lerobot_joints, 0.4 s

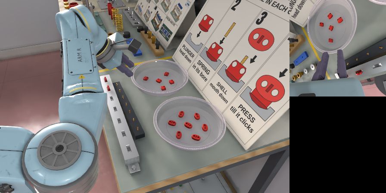R joints 25 100 101 112 88 -121 146, 618 180 61, 60 1 -80, -35 -90 -27, 24. Torso joints 497. Base. Camera 499 -358 445, 22 72 -66, 95 -31 -2
{"j1.pos": 24.7, "j2.pos": 100.4, "j3.pos": 100.5, "j4.pos": 111.8, "j5.pos": 88.4, "j6.pos": -120.9, "j7.pos": 145.6, "grip.pos": 33, "t1.pos": 497.1, "forward.pos": 0.0, "left.pos": 0.0, "turn_left.pos": 0.0}

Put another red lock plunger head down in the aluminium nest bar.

{"j1.pos": 20.6, "j2.pos": 98.0, "j3.pos": 103.3, "j4.pos": 96.6, "j5.pos": 102.5, "j6.pos": -119.7, "j7.pos": 144.1, "grip.pos": 33, "t1.pos": 497.6, "forward.pos": 0.0, "left.pos": -0.2, "turn_left.pos": 0.0}
